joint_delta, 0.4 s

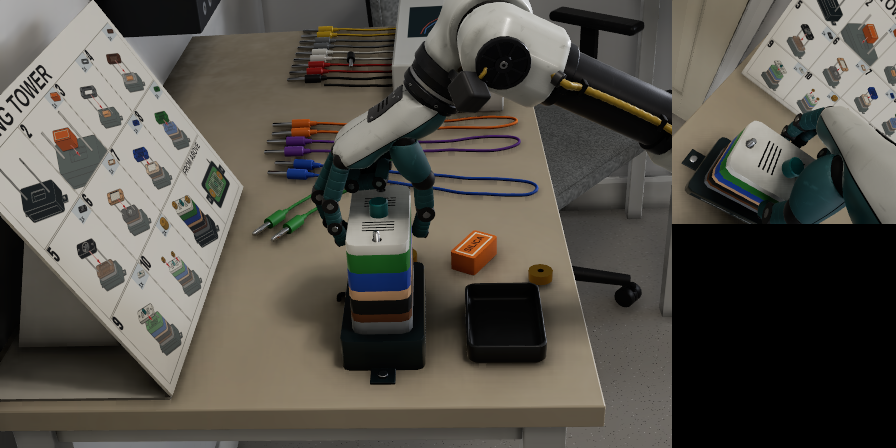R joints 28 8 92 4 -83 6, 571 -291 970, 0 0 -100, 99 -11 -1, 59, tips 15 9 124, 24 82 126, 6 82 126, -10 40 66, -22 39 59. Torso joints 424. Base. Camera 599 524 1441, 1 -87 -50, -100 3 -8

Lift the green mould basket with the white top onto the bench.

R499500500500502500479t501523498i498487499m500487498r500500497l501501498 B500500500
